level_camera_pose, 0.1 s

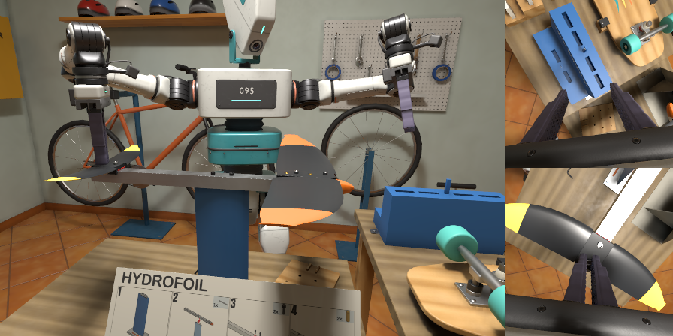R -346 176 691, 0 100 0, 27 0 -96, 8. L 403 108 790, 11 94 -33, -47 -25 -85, 72. Base. Camera 588, 0 27 96, 100 -1 0
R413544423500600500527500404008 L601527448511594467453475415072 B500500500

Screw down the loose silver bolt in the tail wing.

R413544423500600500474500403000
